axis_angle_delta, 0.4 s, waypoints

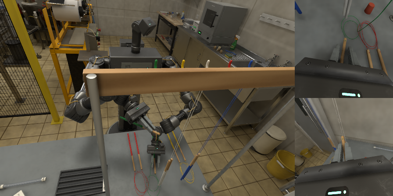R 646 -28 405, 80 53 -30, 55 -83 0, 8. L 639 55 17, 75 -16 -64, -21 -98 0, 25. Base. Camera 1032 -205 922, -73 26 -63, 23 96 12

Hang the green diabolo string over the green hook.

right gripper: 0.0
left position: 0.0 0.0 0.0; gripper: 0.0
base: 0.0 0.0 0.0
